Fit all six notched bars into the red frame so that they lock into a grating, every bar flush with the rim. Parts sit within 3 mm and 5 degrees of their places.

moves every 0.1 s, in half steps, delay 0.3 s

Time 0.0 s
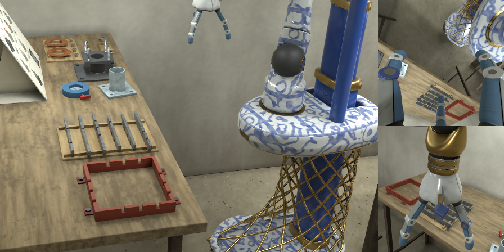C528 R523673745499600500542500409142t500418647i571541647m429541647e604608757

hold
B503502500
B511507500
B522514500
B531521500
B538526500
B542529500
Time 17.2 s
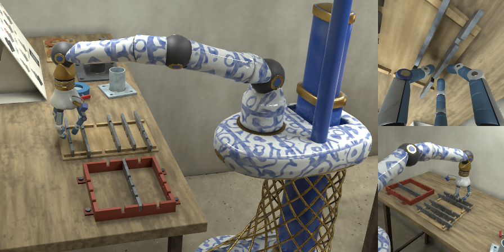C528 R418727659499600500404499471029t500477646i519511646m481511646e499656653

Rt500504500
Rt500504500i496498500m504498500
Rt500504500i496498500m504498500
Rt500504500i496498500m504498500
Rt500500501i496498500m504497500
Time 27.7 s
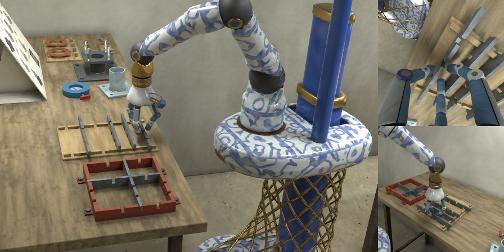C528 R474727672499600501404500471029t500478646i520511647m481511647e537621643

hold
Rt500505500i495498500m505498500
Rt500505500i495497500m505497500
Rt500505500i496497500m505497500
Rt500499500i495497500m505497500
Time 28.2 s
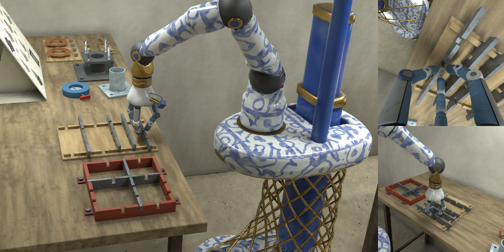C528 R474727672499600501404499471023t500481647i517510647m483510647e537621643

Rt500498500i495497500m505497500
Ri495497500m505497500
Ri495497500m505497500
Ri495497499m505497499
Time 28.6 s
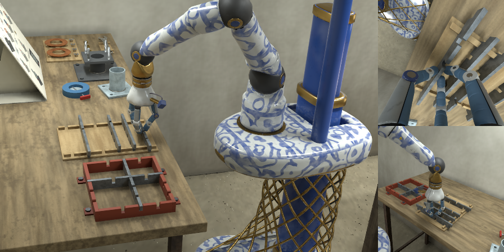C528 R474727672499600501404499471013t500485647i512507647m488507647e537621643

Rt500506498i493496496m507496496
Rt500518491i481489485m519488485
Rt500527484i470483472m530482472
Rt500528481i468481468m532481468
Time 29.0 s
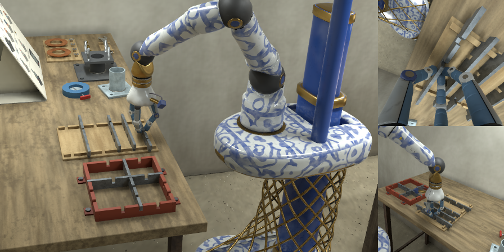C528 R474727672499600501404499471007t500482647i507504647m493504647e537621643

R500492500t500528482i469482470
R500484500
R500470500
R500454500
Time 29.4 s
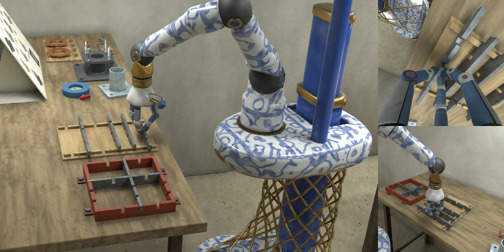C528 R474728672499600501404499471002t500486646i505503645m495503646e537621643

R499442494e526484504
R498440482e528488498
R493450461
R487464439
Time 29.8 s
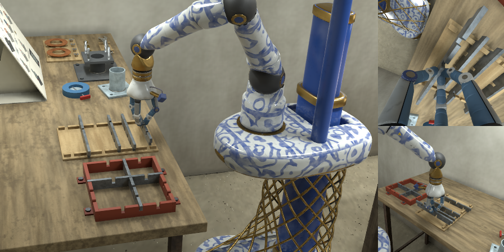C528 R474720672499600501404499471002t500486646i505504645m495503646e540618645

R483478418
R482490404
R481496398502500500500e506530456
R481498398e504534454
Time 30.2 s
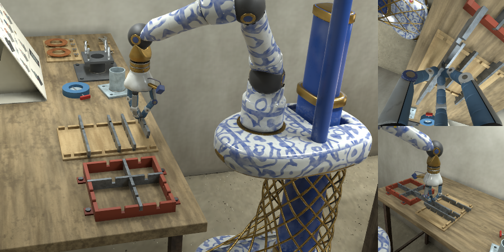C528 R472711661499600501404499471002t500486646i505504645m495503646e545617643

R481500396
R481498396500500502500
R481500398
R481504398
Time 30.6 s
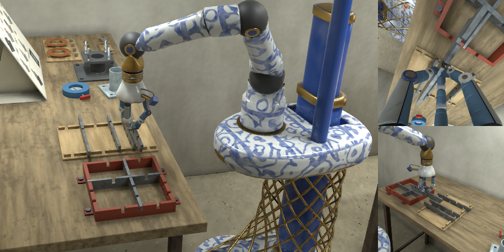C528 R469711640499600502404500471002t500486646i505504645m495503646e547623634

R481510398e483548464
R481512398500500500500
R482514402
R482514412500500502500
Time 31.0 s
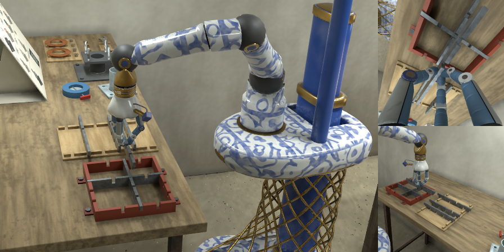C528 R465712617499600503404499472002t500486646i505504645m495503646e545630627

R484512430
R488508451
R494504473
hold
